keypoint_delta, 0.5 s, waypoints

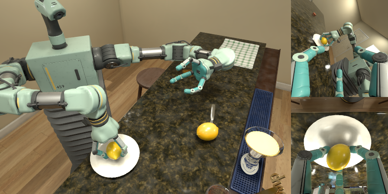R -132 589 392, 18 98 -8, 87 -12 49, 54, tips 0 -36 146, 30 17 146, -30 17 146. L 115 430 591, -86 6 -50, -10 -99 6, 86, tips 0 51 146, 44 -25 146, -44 -25 146. Camera 1741, -2 65 76, 100 4 0

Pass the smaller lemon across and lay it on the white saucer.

R500500500491501495508498504t500495500i504502500m496502500 L500500500500496500501505499t500500500i500500500m500500500
